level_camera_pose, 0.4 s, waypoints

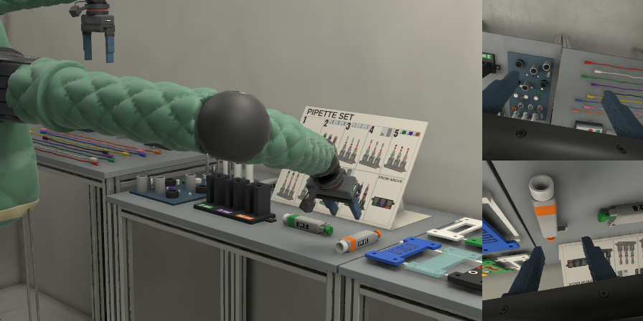R 244 500 1806, 38 74 55, -82 0 57, 51. L -410 179 2312, 0 100 0, -65 0 76, 110. Camera 591, 0 20 98, 100 0 0
R561625702538574555418500557051 L398545828500600500435500576110

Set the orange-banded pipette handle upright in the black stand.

R563630698550570550430500571051
